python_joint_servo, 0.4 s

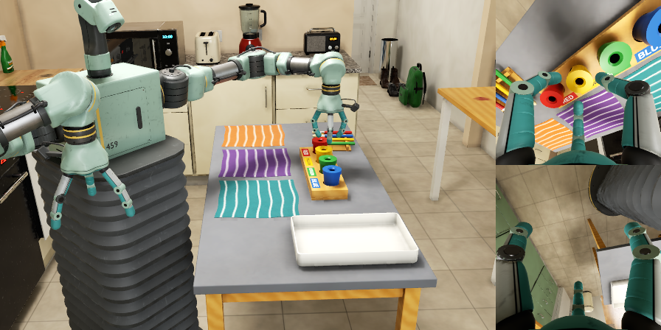R joints 102 56 -74 131 -116 133 120, 342 -248 252, 0 0 -100, 0 100 0, 142, tips 0 -82 147, 71 41 147, -71 41 147. L joints 79 94 -76 85 -127 114 -100, 317 657 134, 0 0 -100, 59 -81 0, 59, tips 0 38 147, 33 -19 147, -32 -19 147. Torso joints 387. Base. Camera 1195 -689 739, -62 67 -41, 74 67 -3
right.servo_j([1.780, 0.982, -1.285, 2.288, -2.021, 2.314, 2.097])
right.gripper.move(0.142)
right.move_thumb(0.000, -0.082, 0.147)
right.move_index(0.071, 0.041, 0.147)
right.move_middle(-0.071, 0.041, 0.147)
left.servo_j([1.384, 1.641, -1.334, 1.486, -2.218, 1.983, -1.751])
left.gripper.move(0.059)
left.move_thumb(0.000, 0.038, 0.147)
left.move_index(0.033, -0.019, 0.147)
left.move_middle(-0.032, -0.019, 0.147)
torso.move(0.387)
base.move(0.000, 0.000, 0.000)

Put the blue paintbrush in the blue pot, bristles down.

left.servo_j([1.388, 1.628, -1.315, 1.461, -2.240, 2.018, -1.693])
left.gripper.move(0.060)
left.move_middle(-0.033, -0.019, 0.147)
